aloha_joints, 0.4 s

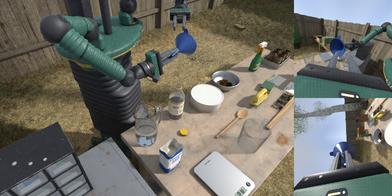R joints 72 62 51 123 69 57 -80, 493 -124 392, 47 88 12, 20 2 -98, 17. L joints 22 21 0 131 -99 -82 25, 439 74 425, 30 -93 -20, -96 -29 -6, 35. Torso joints 856. Base. Camera 740 -891 851, -34 65 -68, 90 44 -2
[0.389, 0.366, 0.002, 2.279, -1.736, -1.434, 0.440, 0.32, 1.254, 1.081, 0.896, 2.151, 1.202, 0.990, -1.394, 0.16, 0.856, 0.000, 0.000, 0.000]

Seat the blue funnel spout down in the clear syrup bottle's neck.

[0.389, 0.365, 0.002, 2.281, -1.736, -1.435, 0.438, 0.32, 1.184, 1.235, 0.929, 2.168, 1.270, 0.971, -1.532, 0.13, 0.856, 0.000, 0.000, 0.000]
